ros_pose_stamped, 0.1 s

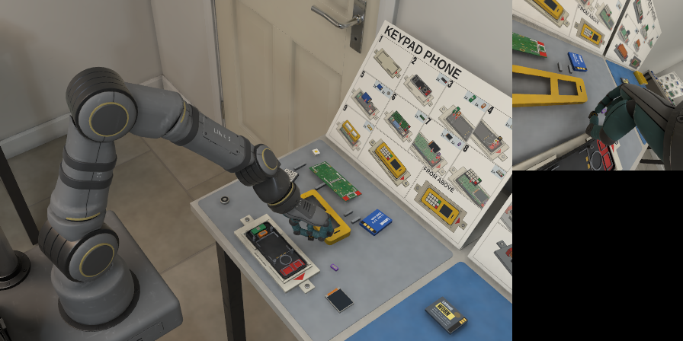R 456 -131 887, 0 0 -100, 60 -80 0, 2, tips 14 28 90, 15 49 92, 5 37 55. Base. Camera -45 -696 1843, 39 58 -71, 81 -58 -3
pose: {position: {x: 0.4564, y: -0.1314, z: 0.8870}, orientation: {x: 0.948, y: 0.318, z: 0.002, w: 0.001}}
gripper: {position: 0.0022}
thumb: {thumb_x: 0.0144, thumb_y: 0.0282, thumb_z: 0.0905}
index: {index_x: 0.0152, index_y: 0.0485, index_z: 0.0919}
middle: {middle_x: 0.0055, middle_y: 0.0374, middle_z: 0.0549}
base: {forward: 0.0000, left: 0.0000, turn_left: 0.000}

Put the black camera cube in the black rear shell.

pose: {position: {x: 0.4291, y: -0.1437, z: 0.8965}, orientation: {x: 0.991, y: 0.135, z: 0.009, w: -0.001}}
gripper: {position: 0.0004}
thumb: {thumb_x: 0.0152, thumb_y: 0.0328, thumb_z: 0.0885}
index: {index_x: 0.0160, index_y: 0.0445, index_z: 0.0898}
middle: {middle_x: 0.0055, middle_y: 0.0373, middle_z: 0.0549}
